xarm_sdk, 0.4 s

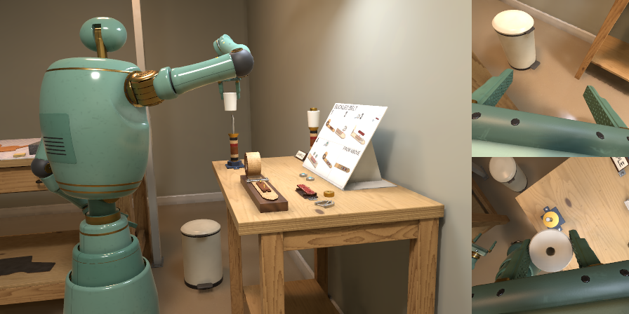R 495 -259 1172, 28 12 -95, 39 -92 0, 57. L 295 226 599, 81 -22 -54, -33 -94 -12, 110. Base. Camera -841 -1236 1201, 80 58 -17, 58 -81 -4
right.set_servo_cartesian([494.6, -259.0, 1172.4, -180.0, -17.8, 22.9])
right.set_gripper_position(441)
left.set_servo_cartesian([295.4, 225.6, 599.3, -167.8, -56.8, -29.9])
left.set_gripper_position(850)
base.move(0.0, 0.0, 0.0)

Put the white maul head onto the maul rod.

right.set_servo_cartesian([519.9, -248.1, 1171.9, -180.0, -17.8, 22.8])
right.set_gripper_position(351)
left.set_servo_cartesian([295.4, 225.6, 599.3, -167.8, -56.8, -29.8])
base.move(0.1, 0.1, 0.0)
